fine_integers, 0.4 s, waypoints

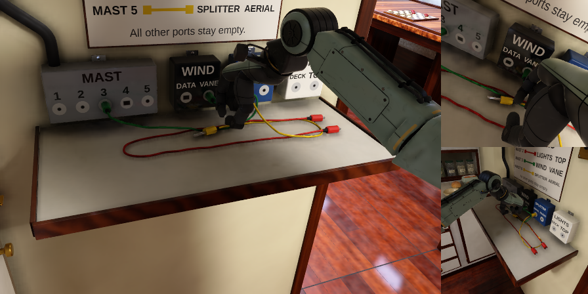R 690 4 51, 10 22 -97, 95 -31 2, 8, tips 22 37 128, 24 75 130, 8 53 89, -13 48 79. Camera 160 463 415, 65 -55 -52, -62 -79 6
69047,442,5061,-24245,-17668,-3191,784,2241,3703,12820,2365,7512,13006,823,5281,8899,-1330,4817,7916

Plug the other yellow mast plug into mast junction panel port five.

70358,2586,4010,-22731,-21196,-1138,550,2249,3790,12903,2334,7552,13113,827,5278,9002,-1333,4873,7930
